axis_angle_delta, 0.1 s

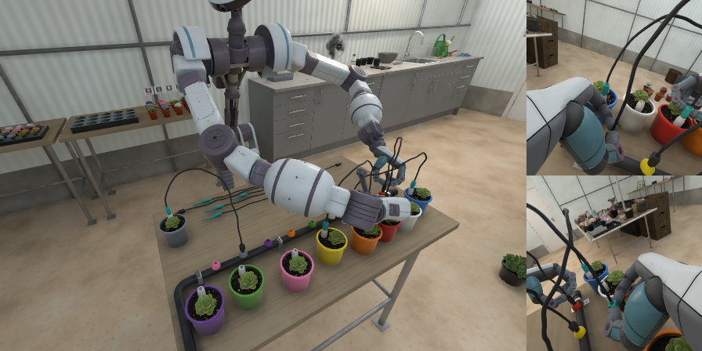R 780 197 111, -61 48 -63, 64 77 -2, 0, tips 26 43 133, 28 72 135, 9 56 79. L 681 340 82, 38 -62 -69, -87 -50 -3, 0, tips 26 -45 134, 28 -67 136, 8 -54 93. Base. Camera 1145 -427 637, -75 37 -54, 46 89 -3

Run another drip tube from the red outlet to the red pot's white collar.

right position: 0.1 0.1 -0.2; rotation: -0.58 0.81 0.11 0.2; gripper: 0.0; thumb: 0.3 2.6 -1.6; index: 0.5 -2.3 -1.6; middle: 0.0 0.0 -0.1
left position: 0.1 0.1 -1.4; rotation: 0.33 0.88 0.35 0.3; thumb: -0.1 -0.4 -0.2; index: 0.0 0.4 -0.2; middle: 0.0 0.0 -0.1
